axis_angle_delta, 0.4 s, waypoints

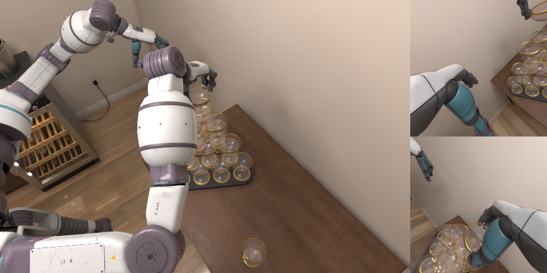R 740 115 462, 1 -1 -100, 81 59 0, 78, tips 21 8 153, 30 107 154, 6 106 154. L 620 445 406, 0 0 -100, -100 0 0, 119, tips 21 13 152, 30 -130 154, 6 -130 154. Camera 644 -530 1123, 8 58 -81, 95 -29 -11

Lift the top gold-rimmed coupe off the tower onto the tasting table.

right position: 0.9 -8.2 1.7; rotation: -0.01 -0.03 -1.00 4.8; gripper: 6.4; thumb: 0.1 1.2 0.0; index: 0.0 -1.0 0.0; middle: 0.0 -0.4 0.0
left position: -0.1 0.0 0.0
